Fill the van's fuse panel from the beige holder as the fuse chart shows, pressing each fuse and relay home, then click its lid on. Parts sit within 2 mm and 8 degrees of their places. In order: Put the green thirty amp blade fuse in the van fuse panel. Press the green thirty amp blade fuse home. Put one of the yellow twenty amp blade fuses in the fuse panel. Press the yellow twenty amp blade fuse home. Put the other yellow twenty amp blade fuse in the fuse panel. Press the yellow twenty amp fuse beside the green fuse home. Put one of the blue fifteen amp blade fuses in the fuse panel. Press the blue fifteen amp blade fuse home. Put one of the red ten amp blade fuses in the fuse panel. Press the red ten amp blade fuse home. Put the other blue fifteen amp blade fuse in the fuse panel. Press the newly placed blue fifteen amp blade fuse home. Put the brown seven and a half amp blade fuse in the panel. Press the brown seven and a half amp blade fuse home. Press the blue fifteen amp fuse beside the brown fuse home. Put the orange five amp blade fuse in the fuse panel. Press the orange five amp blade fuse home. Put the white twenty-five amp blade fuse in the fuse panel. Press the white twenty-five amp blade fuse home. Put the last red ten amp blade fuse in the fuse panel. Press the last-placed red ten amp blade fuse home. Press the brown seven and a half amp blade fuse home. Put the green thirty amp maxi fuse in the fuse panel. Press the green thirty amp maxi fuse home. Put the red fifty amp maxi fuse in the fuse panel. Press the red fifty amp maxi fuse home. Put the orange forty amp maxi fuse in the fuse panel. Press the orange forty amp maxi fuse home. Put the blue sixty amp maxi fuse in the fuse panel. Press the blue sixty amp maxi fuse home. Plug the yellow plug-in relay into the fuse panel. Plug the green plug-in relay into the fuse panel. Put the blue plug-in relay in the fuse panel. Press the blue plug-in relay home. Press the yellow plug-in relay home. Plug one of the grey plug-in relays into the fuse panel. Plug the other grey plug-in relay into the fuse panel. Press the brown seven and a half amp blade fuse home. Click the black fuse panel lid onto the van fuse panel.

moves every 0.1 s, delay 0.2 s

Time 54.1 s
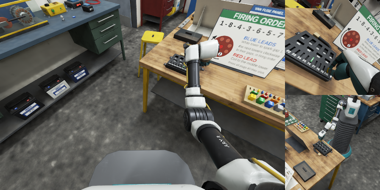C554 R582616388503600504556495582000t515540623i517551624m507544573r490540565l479539559e552604295

hold
hold
R499499499
R499501499
R499504498
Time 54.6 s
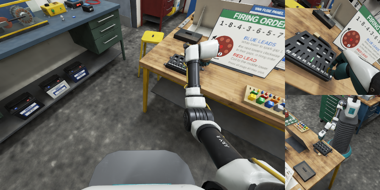C554 R582616388503600504556495582000t515538624i516555625m507544575r490540566l479539560e552604295

R499506498
R499507498
R500511498
R500514498
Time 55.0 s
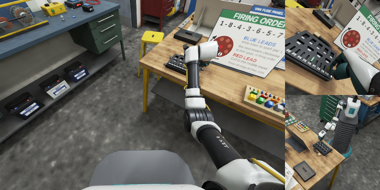C554 R582617388503600505556494582000t515538624i516556626m507544575r490540566l479539560e552604295

R500516498
Rt499500500
hold
hold
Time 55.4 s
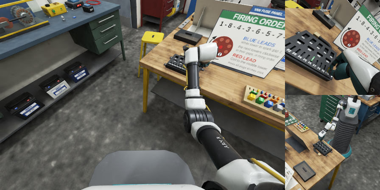C554 R583618388503600506556493582000t515538624i516556625m507544575r490540566l479539560e553605295

R500510499
R500506499t499492501i499507500
R500501500t499485501i499514500
R499495500t499482501i499516500
